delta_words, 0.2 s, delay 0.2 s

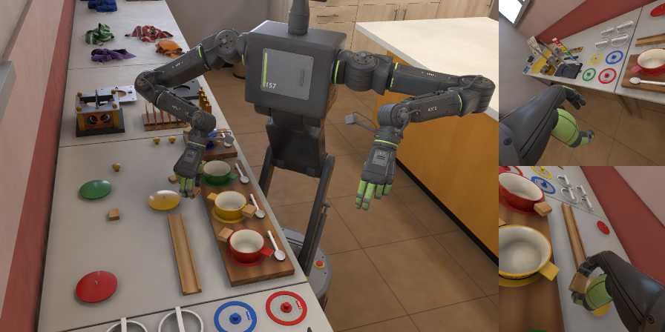R -143 870 1132, 1 100 1, -40 1 -92, 34, tips 14 22 124, 23 71 125, 6 71 125, -10 42 56, -22 42 51. L 334 706 913, 0 100 1, 40 -1 92, 53, tips 15 -13 124, 24 -81 126, 6 -80 125, -10 -40 66, -22 -39 59. Base. Camera 936, 2 56 83, 100 -4 0

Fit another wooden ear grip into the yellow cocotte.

R right 27 up 2 away 5 cw 5 close 15t501515497i499492498m500492498r499500500l500500500 L right 0t500500500i500499500m500500500l500500499
